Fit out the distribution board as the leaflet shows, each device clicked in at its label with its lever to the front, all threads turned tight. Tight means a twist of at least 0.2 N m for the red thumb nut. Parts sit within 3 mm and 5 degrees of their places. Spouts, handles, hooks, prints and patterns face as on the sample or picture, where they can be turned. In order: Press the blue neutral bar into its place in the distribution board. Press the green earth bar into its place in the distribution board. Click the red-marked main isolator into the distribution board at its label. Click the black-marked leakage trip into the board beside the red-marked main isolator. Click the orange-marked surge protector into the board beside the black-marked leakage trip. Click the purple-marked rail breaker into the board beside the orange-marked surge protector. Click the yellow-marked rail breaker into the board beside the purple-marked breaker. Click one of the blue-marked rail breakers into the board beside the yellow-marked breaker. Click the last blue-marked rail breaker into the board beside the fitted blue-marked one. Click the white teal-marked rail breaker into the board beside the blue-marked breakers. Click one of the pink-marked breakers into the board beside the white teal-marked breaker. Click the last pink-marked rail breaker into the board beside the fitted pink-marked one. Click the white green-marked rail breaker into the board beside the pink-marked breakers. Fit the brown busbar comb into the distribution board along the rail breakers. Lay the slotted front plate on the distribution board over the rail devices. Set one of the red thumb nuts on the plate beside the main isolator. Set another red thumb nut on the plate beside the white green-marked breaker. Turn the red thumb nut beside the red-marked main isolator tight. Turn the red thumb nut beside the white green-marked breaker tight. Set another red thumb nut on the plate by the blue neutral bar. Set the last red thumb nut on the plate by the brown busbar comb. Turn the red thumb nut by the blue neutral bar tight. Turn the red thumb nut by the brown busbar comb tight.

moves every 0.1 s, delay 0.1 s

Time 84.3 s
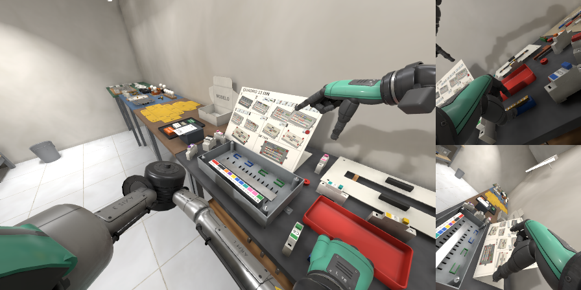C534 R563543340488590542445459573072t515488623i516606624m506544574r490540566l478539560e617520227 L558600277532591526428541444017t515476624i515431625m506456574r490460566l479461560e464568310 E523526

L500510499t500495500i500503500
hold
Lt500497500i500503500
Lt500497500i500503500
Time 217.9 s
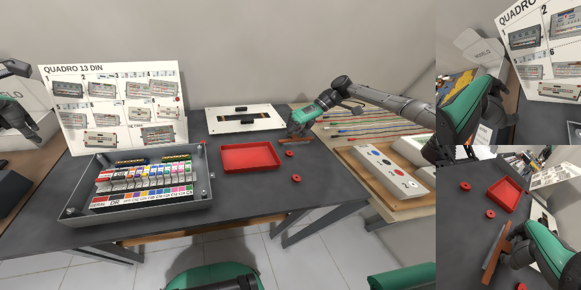C546 R582601362500600499401500484015t514526625i515569626m506543574r490540566l478539560e604537289 L374568326500600501570501428032t515486625i515421625m506456574r490460566l479461560e373532225 E491538

Rt501509497i501491497m501500498r500500497l501500497
Rm501500497
Rt501511497i501490497r500500497
Rm500500497r500500497l501501497
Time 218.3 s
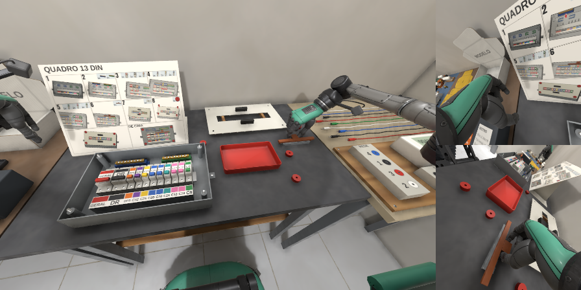C546 R582601362500600499401500484012t515528624i515567625m507543572r490540564l479539558e604537289 L374568326500600501570501428032t515486625i515421625m506456574r490460566l479461560e373532225 E491538

Rm500500497
Rm500500497r500500497
R500498500m500500497r500500497l500500498
R500493500e500494500
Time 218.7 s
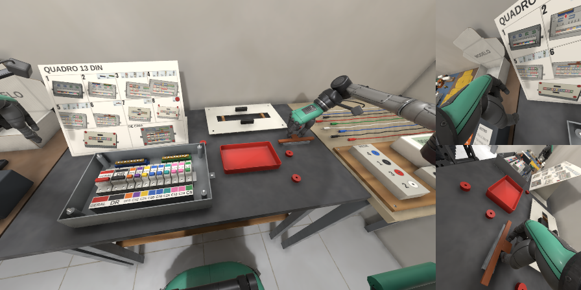C546 R582601362500600499401500484012t515528624i515566625m507543568r490540561l479540555e604537289 L374568326500600501570501428032t515486624i515421625m506456574r490460566l479461560e373532225 E491538

R500487500m500500497r500501497l500500498
R500479500
R499473499
R494465498m500501498r500501498l500501499
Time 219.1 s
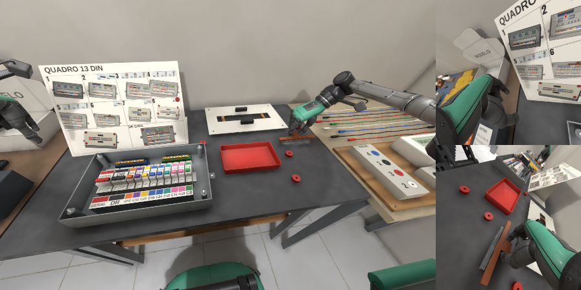C546 R582595362500600500401500484012t515528624i515566625m507543565r490541558l479540553e605534288 L374568326500600501570501428032t515486624i515421625m506456574r490460566l479461560e373532225 E491538

R487463496t501512497i501489497
R471473490t501514497i502487497r500501499l500501499e508488492
R454487486t502516496i503485496m500501499r499502499l500501499e508491491
R444496483499500501500t502518495i503482495e505495494
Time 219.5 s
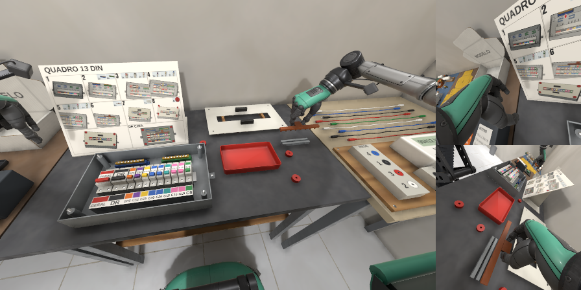C546 R575582360500600500401500484012t514528624i515566625m507544563r490542556l478541552e607530286 L374568326500600501570501428032t515486624i515421625m506456574r490460566l479461560e373532225 E491538

R441499482t502520494i503480494e501496499
R440499481499500500500t502522493i503478493
R440500481498500500500
R439499481
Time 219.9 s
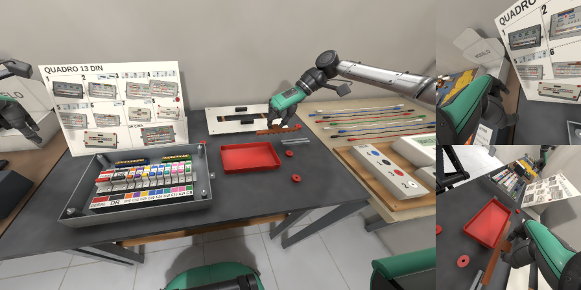C546 R551582352501600498401501484012t515529624i515566625m507545563r490543556l478542551e608527285 L374568326500600501570501428032t515486625i515421625m506456574r490460566l479461560e373532225 E491538

R439500481e487496512
R440500482e483492514
R440499482499500501500e479493516
R440498481e476494517
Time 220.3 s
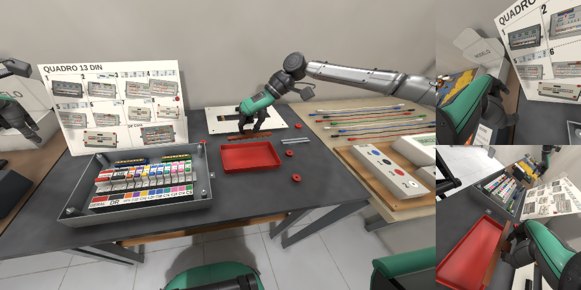C546 R525581344501600497401500484012t514529624i516566625m507545563r490543556l478542551e602525290 L374568326500600501570501428032t515486625i515421625m506456574r490460566l479461560e373532225 E491538

R440500481499500500500e472495518
R440500482e469495518
R440500482499500501500e464494518
R440500481e462494516
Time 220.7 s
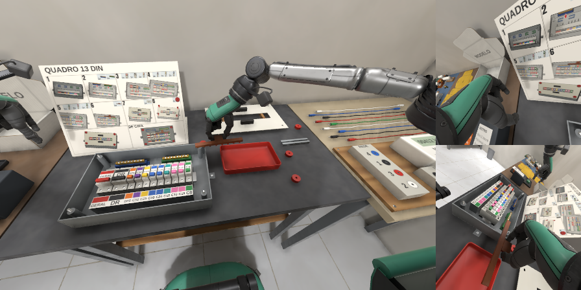C546 R499581336501600495401500484012t514529624i516566625m507545563r490543556l478542551e590523298 L374568326499600501570501428032t515486625i515421625m506456574r490460566l479461560e373532225 E491538

R440498482e460495514
R442499482e458496512
R446499484499500500500e458497509
R458499488e466496505 L500499500
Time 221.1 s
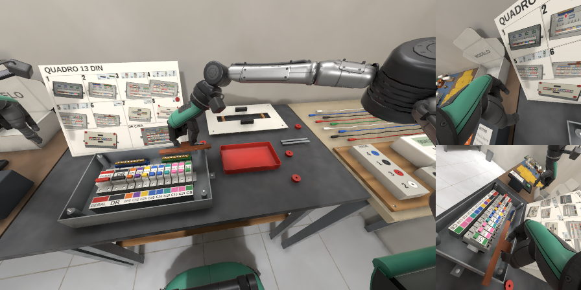C546 R473582328501600494401500484012t514529624i516566625m507545563r490543556l478542551e572521304 L374569326499600501570501428032t515486625i515421625m506456574r490460566l479461560e373532225 E491538

R472499492
R487499496t504522493
Rt503515496i501485496
Rt503510497i501490497
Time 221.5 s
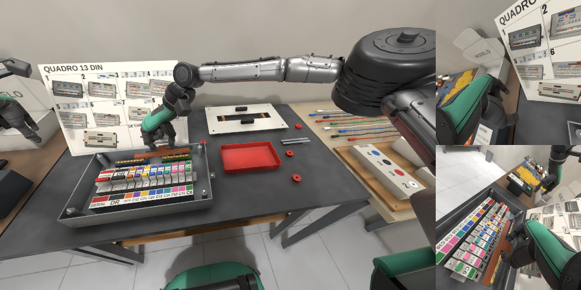C546 R460581323501600493401500483012t514529624i516566625m507545563r490543556l478542551e561519306 L374568326500600501570501428032t515486625i515421625m506456574r490460566l479461560e374532225 E491538

hold
Rt501510497
hold
hold
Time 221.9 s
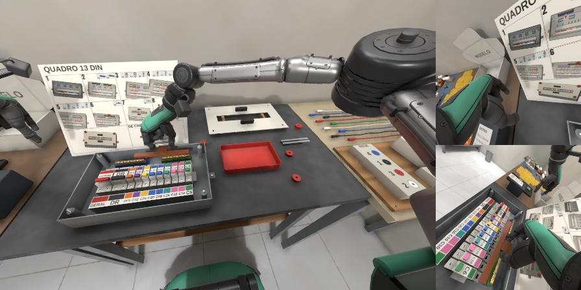C546 R460581323501600493401500484013t516528624i515566625m507545563r490543556l478542551e561520306 L374568326500600501570501428032t515486625i515421625m506456574r490460566l479461560e373532225 E491538

R501507499500499501500
R501514498499497501500
R501517498
R500516498
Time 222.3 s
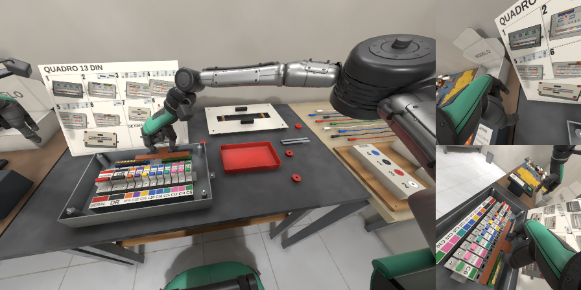C546 R460585323500600492402499481013t516528624i515566625m507545563r490543556l478542551e561523306 L374568326500600501570501428032t515486625i515421625m506456574r490460566l479461560e373532225 E491538

R500514498
R500511498
R501508499
R501507499t499511498
